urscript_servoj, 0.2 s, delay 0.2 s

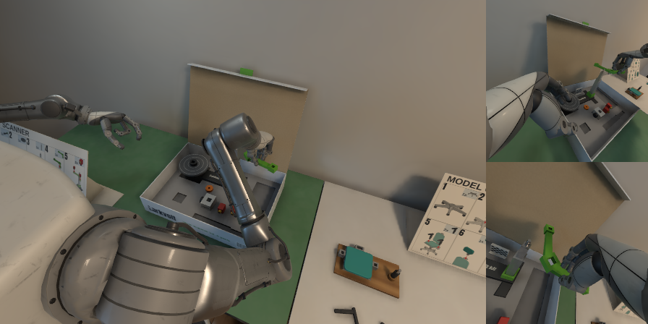R joints 28 19 -29 118 0 -108 46, 608 -189 1065, 3 -8 -100, 98 -21 4, 12, tips 16 36 134, 26 64 135, 8 64 135, -11 46 60. L joints 11 78 -27 126 97 -31 29, 497 260 1077, -20 -70 -68, -96 28 0, 50, tips 13 -18 134, 25 -84 135, 7 -84 135, -11 -43 72. Torso joints 874. Base. Camera 19 -368 1678, 65 26 -72, 39 -92 2
servoj([0.4913, 0.3365, -0.5058, 2.0645, -0.0072, -1.8764, 0.8091]) # right
rq_move(225) # right
set_thumb([0.016, 0.036, 0.134]) # right
set_index([0.026, 0.064, 0.135]) # right
set_middle([0.008, 0.064, 0.135]) # right
set_ring([-0.011, 0.046, 0.060]) # right
servoj([0.1964, 1.3599, -0.4716, 2.2071, 1.6928, -0.5413, 0.5106]) # left
rq_move(133) # left
set_thumb([0.013, -0.018, 0.134]) # left
set_index([0.025, -0.084, 0.135]) # left
set_middle([0.007, -0.084, 0.135]) # left
set_ring([-0.011, -0.043, 0.072]) # left
set_torso([0.874])
set_base([0.000, 0.000, 0.0000])

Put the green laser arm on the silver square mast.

servoj([0.5631, 0.4378, -0.3988, 2.0939, 0.4030, -1.7113, 0.4325]) # right
rq_move(254) # right
set_thumb([0.018, 0.059, 0.125]) # right
set_index([0.024, 0.052, 0.131]) # right
set_middle([0.006, 0.052, 0.130]) # right
servoj([0.1957, 1.3607, -0.4712, 2.2078, 1.6927, -0.5408, 0.5107]) # left
rq_move(134) # left
set_index([0.026, -0.084, 0.135]) # left
set_ring([-0.011, -0.044, 0.072]) # left
